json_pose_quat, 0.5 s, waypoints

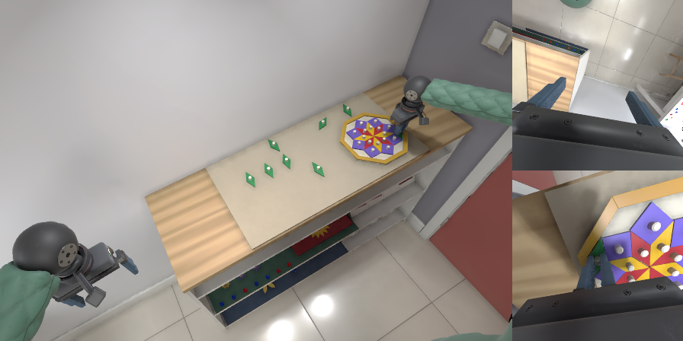R 686 -680 38, 0 -1 -100, 8 100 -1, 11. L 626 395 324, 0 0 -100, 0 100 0, 110. Base. Camera 264 186 990, 51 -26 -82, -55 -83 -8
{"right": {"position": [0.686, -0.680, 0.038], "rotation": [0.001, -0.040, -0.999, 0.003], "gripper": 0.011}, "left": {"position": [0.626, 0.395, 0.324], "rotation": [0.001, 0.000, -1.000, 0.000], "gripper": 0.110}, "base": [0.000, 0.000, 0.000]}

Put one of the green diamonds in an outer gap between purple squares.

{"right": {"position": [0.686, -0.680, 0.037], "rotation": [0.002, -0.040, -0.999, 0.003], "gripper": 0.023}}
